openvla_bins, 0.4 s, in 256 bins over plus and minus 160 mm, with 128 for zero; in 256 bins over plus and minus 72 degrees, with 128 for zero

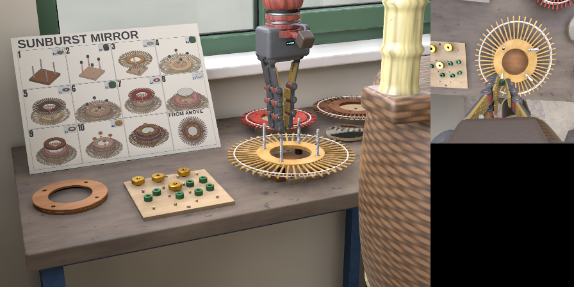R 129 -48 1171, 3 94 33, 90 -17 40, 14. Camera 474, -3 -94 -33

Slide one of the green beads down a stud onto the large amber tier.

129 130 129 128 128 128 17
